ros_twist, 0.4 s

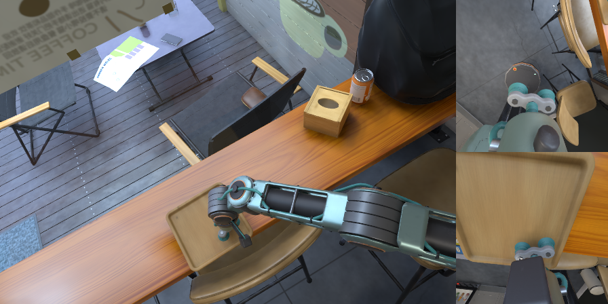R 753 -267 31, 12 1 -99, -38 -92 -5, 0. L 458 -32 271, 0 0 -100, 0 -100 0, 40. Camera 504 -22 930, 30 -46 -84, -94 -29 -18

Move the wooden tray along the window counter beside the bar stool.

right_twist: {linear: {x: -0.093, y: -0.138, z: -0.002}, angular: {x: 0.01, y: -0.02, z: -0.02}}
right_gripper: {position: 0.000}
left_twist: {linear: {x: 0.000, y: 0.000, z: 0.000}, angular: {x: 0.00, y: 0.00, z: 0.00}}
left_gripper: {position: 0.040}
